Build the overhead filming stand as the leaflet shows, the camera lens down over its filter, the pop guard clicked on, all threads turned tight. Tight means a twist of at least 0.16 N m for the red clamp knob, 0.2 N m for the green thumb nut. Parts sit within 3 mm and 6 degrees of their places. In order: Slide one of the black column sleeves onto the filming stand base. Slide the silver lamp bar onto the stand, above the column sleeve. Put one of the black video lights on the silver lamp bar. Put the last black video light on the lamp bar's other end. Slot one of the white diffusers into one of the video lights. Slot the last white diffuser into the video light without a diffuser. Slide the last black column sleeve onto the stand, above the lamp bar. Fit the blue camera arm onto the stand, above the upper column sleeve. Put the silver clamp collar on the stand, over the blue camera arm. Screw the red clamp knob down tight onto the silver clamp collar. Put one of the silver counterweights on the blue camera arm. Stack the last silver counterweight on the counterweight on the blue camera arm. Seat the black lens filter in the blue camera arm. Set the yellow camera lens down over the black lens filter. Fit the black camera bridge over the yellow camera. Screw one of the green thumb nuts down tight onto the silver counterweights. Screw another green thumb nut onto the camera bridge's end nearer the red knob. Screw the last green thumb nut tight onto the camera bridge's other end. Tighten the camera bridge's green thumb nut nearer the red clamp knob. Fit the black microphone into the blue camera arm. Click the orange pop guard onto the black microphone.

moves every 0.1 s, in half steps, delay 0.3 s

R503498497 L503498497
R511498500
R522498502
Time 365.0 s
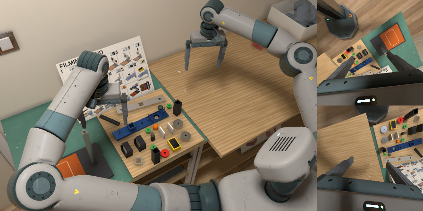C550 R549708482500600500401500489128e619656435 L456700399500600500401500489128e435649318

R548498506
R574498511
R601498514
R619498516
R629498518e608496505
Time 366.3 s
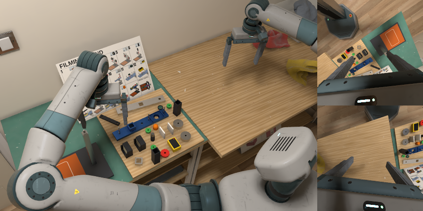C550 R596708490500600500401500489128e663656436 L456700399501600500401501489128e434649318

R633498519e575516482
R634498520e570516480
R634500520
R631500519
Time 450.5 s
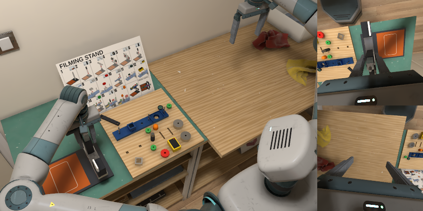C550 R598696517500600500411500455128e654651457 L435736403500600501415500448040e418675319

L505380502500496500500e515446522
L524392521498478501500e521444541
L542416543498458501500
L564460567498436501500
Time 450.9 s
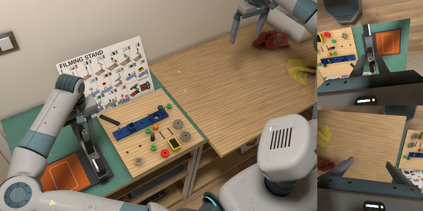C550 R598696517500600500411500455128e654651457 L435719403500600501415501447040e420668320

L577500581500424500524
L576544579500424500500
L569572573500428500500e523500581
L564588567502434499500
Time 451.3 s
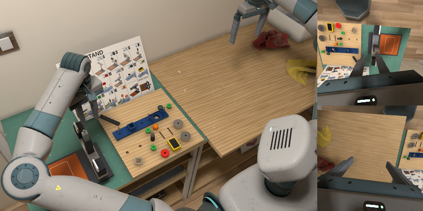C550 R598696517500600500410500455128e654651457 L444710413499600500436500423044e425660331

L561594564502436499500
L560596562502438499500
L560598562502438499500
L560598562502438499500e527530582
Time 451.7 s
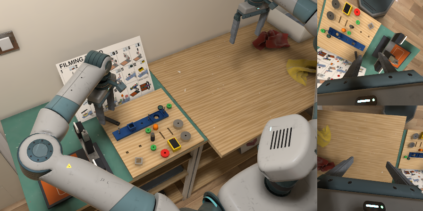C550 R598696517500600500411500455128e654651457 L455724426499600500473499404064e429660345

L560598562502440499500e532530582
L560598562502440499500e536532582
L559598560502442499500
L553592556504444498500
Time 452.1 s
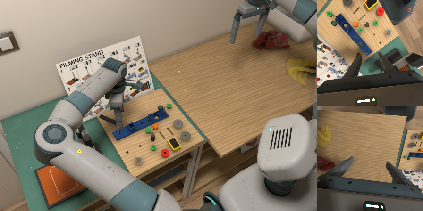C550 R598696517500600500411500455128e654651457 L466741437499600499510499401064e433665359

L547582550504450498500
L534564536502462499500
L523544523503476501500
L512522512503488501500
